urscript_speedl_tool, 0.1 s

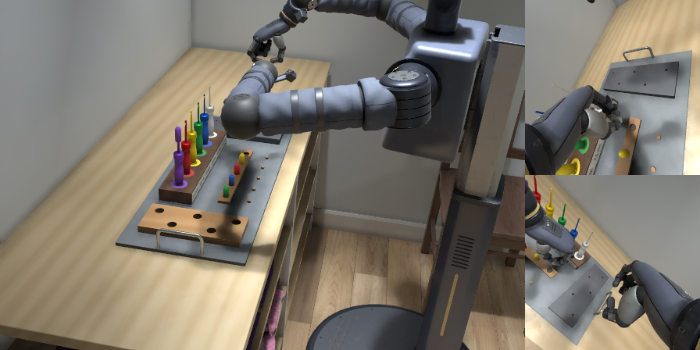R 40 627 1745, 0 100 0, -100 0 -2, 11, tips 17 28 106, 18 66 108, 6 44 74, -10 40 66, -21 39 59. L -16 757 1586, 0 100 0, 55 0 -83, 6, tips 15 -37 124, 24 -57 125, 6 -60 125, -10 -40 60, -21 -39 54. Base. Camera 854, 2 50 87, 100 -5 0

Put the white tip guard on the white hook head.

speedl(in_tool([0.000, 0.000, 0.000, 0.00, 0.00, 0.00]), a=5) # right
rq_move(224) # right
set_thumb([0.000, 0.000, 0.000]) # right
set_index([0.000, 0.000, 0.000]) # right
set_middle([0.000, 0.000, 0.000]) # right
set_ring([0.000, 0.000, 0.000]) # right
set_little([0.000, 0.000, 0.000]) # right
speedl(in_tool([-0.037, -0.068, -0.197, 0.00, 0.00, 0.00]), a=5) # left
rq_move(255) # left
set_thumb([0.000, 0.000, 0.000]) # left
set_index([0.000, 0.000, 0.000]) # left
set_middle([0.000, 0.000, 0.000]) # left
set_ring([0.000, 0.000, 0.000]) # left
set_little([0.000, 0.000, 0.000]) # left
set_base([0.000, 0.000, 0.00])
